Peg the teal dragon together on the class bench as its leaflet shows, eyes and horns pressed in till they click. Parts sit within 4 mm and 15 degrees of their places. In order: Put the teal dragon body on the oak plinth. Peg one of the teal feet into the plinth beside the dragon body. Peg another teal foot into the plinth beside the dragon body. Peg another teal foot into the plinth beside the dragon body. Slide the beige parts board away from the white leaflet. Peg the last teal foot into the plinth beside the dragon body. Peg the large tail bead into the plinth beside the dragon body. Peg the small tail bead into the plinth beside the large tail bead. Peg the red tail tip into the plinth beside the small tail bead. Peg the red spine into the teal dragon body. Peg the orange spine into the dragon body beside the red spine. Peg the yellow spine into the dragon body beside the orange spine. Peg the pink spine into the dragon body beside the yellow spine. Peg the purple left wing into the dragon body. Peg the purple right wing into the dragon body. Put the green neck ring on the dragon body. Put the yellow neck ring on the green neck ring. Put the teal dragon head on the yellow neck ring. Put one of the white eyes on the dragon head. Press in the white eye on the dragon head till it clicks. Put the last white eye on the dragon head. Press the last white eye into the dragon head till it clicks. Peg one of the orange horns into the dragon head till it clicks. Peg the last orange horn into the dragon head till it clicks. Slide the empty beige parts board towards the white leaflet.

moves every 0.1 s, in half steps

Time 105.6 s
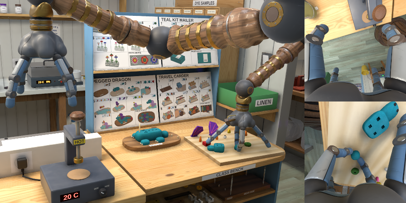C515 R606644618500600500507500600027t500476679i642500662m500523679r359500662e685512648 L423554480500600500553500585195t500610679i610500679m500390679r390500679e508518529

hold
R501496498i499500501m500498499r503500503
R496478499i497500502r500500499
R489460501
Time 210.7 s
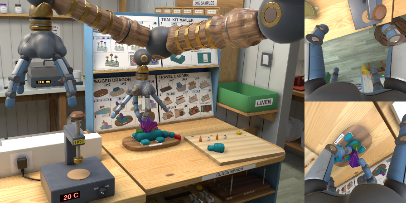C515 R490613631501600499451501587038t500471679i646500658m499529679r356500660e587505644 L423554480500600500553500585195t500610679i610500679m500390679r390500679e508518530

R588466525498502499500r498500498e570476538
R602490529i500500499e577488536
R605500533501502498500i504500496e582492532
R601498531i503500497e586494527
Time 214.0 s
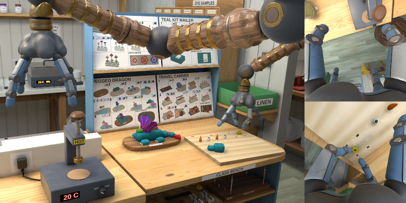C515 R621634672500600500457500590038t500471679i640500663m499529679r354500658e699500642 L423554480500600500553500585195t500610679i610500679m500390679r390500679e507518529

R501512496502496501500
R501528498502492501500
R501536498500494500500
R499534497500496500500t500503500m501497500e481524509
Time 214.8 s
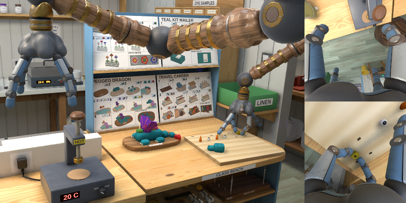C515 R621644672500600500452500588027t500477679i640500663m500524679r354500658e697506643 L423554480500600500553500585195t500610679i610500679m500390679r390500679e507518529

R501500498t500505500m500495500
Rt500505500m500495500
Rt500502499i505500495m500497499r501500501
Ri504500497m500498498r503500503
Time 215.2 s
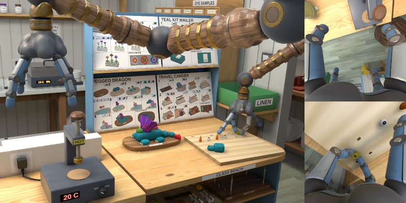C515 R621644672500600500452500588022t500480680i640500663m500521680r354500658e697506643 L423554480500600500553500585195t500610679i610500679m500390679r390500679e507518529

Ri503500497r505500504
Ri503500498
R501496498
R495480496i502500498r502500501
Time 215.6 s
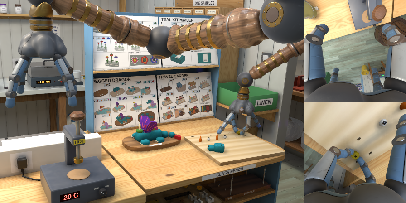C515 R621644672500600500452500588022t500480679i642500661m500522679r360500662e697507643 L423554480500600500553500585195t500610679i610500679m500390679r390500679e507518529

R487460494
R467446486t500501499i499500501r501500501
R444442478i497500502e466470521
R427440473
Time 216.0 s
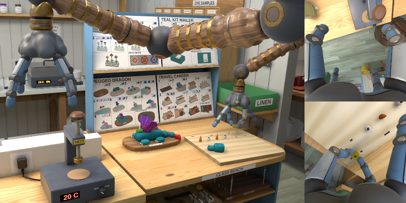C515 R612632669500600501452499588023t500479679i640500663m500522679r360500663e694500645 L423553480500600500553500585195t500610679i610500679m500390679r390500679e507518529

R420440473i499500500
R418442473i499500500
R419442471e442478526 Le500500500
R417444470e433476527
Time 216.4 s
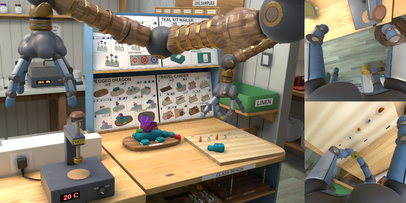C515 R596621664500600500453500588023t500479679i638500663m500522679r361500663e684495650 L423554480500600500553500585195t500610679i610500679m500390679r390500679e508518529

R413450469
R409462470
R406476467
R402488465e407514522
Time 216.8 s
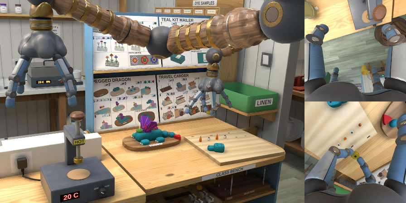C515 R575613658500600500453500588023t500479679i638500663m500522679r361500663e668493655 L423554480500600500553500585195t500610679i610500679m500390679r390500679e508518530

R402494465e404512519
R402496465499498502500e406520513
R402498465e405524508
R402498465e398520504
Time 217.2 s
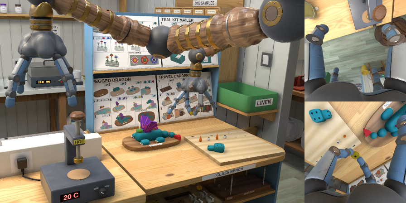C515 R550613650500600499452500588023t500479679i638500663m500522679r361500663e647496658 L423554480500600500553500585195t500610679i610500679m500390679r390500679e508517530

R402498465
R402496465
R404498466
R404496466e396514485
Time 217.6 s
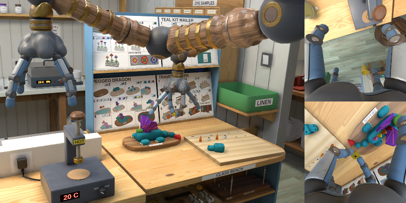C515 R528612643500600499452501588023t500479679i638500663m500522679r361500663e627501658 L423554480500600500553500585195t500610679i610500679m500390679r390500679e508518530

R402496465
R402496465
R404498466
R404498466e402520464
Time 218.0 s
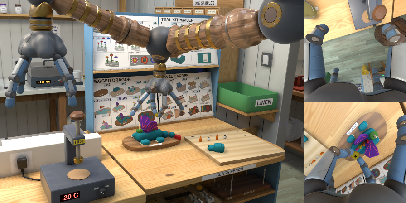C515 R506612636500600499452501588023t500479679i638500663m500522679r361500663e606504652 L423554480500600500553500585195t500610679i610500679m500390679r390500679e508518530

R406500467e402514459
R417508470e414520459
R434514475e432528462
R459520485e453524471
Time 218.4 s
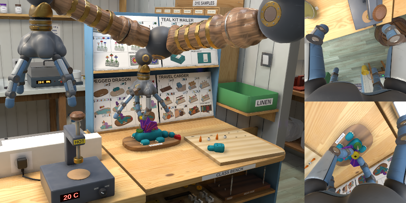C515 R489615630500600499452501588023t500479679i638500663m500522679r361500663e588508644 L423554480500600500553500585195t500610679i610500679m500390679r390500679e508518530

R483526493
R498516499
R503504499
hold
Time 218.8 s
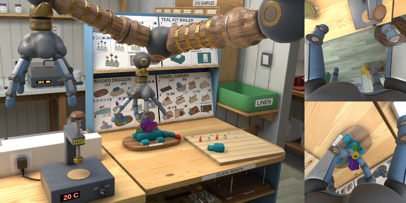C515 R487618630500600500452500588023t500479679i638500663m500522679r361500663e585510642 L423554480500600500553500585195t500610679i610500679m500390679r390500679e508518530

hold
hold
hold
hold
hold
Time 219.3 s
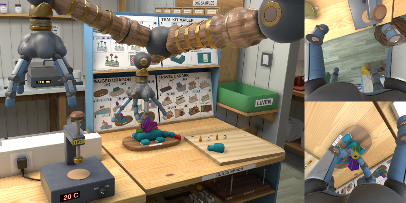C515 R487618630499600500452500588023t500479679i638500663m500522679r361500663e586510642 L423554480500600500553500585195t500610679i610500679m500390679r390500679e508518530

R499502497501500498500
R497508497
R499508497
R503506499
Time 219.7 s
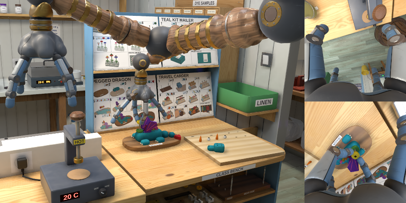C515 R487620630500600500452500588023t500479679i638500663m500522679r361500663e584511641 L423554480500600500553500585195t500610679i610500679m500390679r390500679e508518530

R503504499
R503504499
R503502499
hold
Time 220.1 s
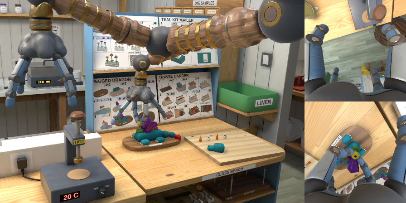C515 R487621630500600500452500588023t500479679i638500663m500522679r361500663e584512641 L423554480500600500553500585195t500610679i610500679m500390679r390500679e508518530

hold
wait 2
R501502496
R501510496
R501516498
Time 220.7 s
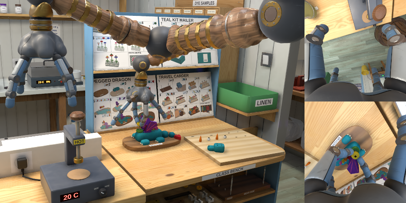C515 R487623630500600500452500588023t500479679i638500663m500522679r361500663e584513641 L423554480500600500553500585195t500610679i610500679m500390679r390500679e508518530

R501518498
R503520497
R503518497500500500500
R501508498e488508490
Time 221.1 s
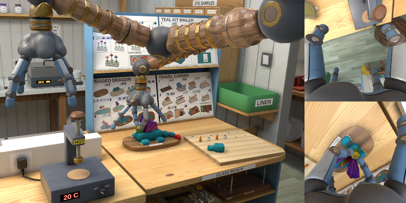C515 R487627630500600500452501588023t500479679i638500663m500522678r361500663e584516640 L423554480500600500553500585195t500610679i610500679m500390679r390500679e508518530

Re488500492
hold
hold
R503498499t500501500m500499500
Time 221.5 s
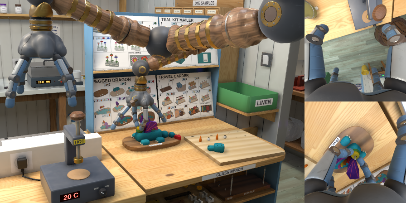C515 R487627630500600500452500588023t500479679i638500663m500522678r361500663e583516640 L423554480500600500553500585195t500610679i610500679m500390679r390500679e508518530

R503500499t500499500m500499500
Rm500501500
Rt500498500m500502500
Rt500497500m500503500
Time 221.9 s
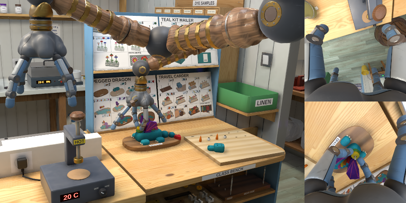C515 R487628630500600500452500588025t500478679i638500663m500523679r361500663e583516640 L423554480500600500553500585195t500610679i610500679m500390679r390500679e508518530

R501494496t500501500m500501500
R501474498t500495500i502500499m500505500r498500499
R503452499t500490500i505500497m500510500r496500497
R505430497t500485500i506500496m500513500r495500496e501464509
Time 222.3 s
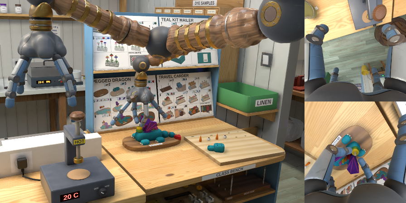C515 R487621630500600500452500588039t500471679i642500661m500529678r357500661e584513641 L423554480500600500553500585195t500610679i610500679m500390679r390500679e508518530

R514420494498502499500i505500496m500511500r497500497e510456514
R547436489498510499500r496500496e536462526
R583464482500516500500e558472535
R601484479500518500500i501500499r495500496e575486536
